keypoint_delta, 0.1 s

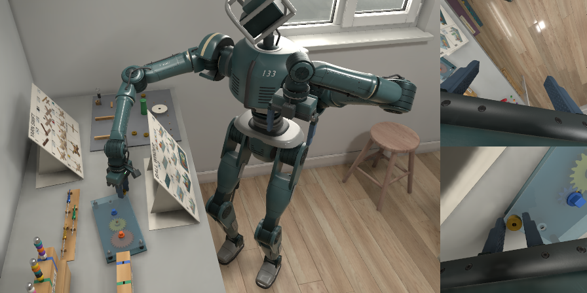R -348 1097 1079, 0 100 0, -31 0 -95, 30. L 208 684 911, 0 100 0, 85 0 -53, 110. Base. Camera 1932, 1 63 78, 100 -2 0

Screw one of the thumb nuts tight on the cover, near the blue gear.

R500500500490500502510500498 L500500500 B500500500
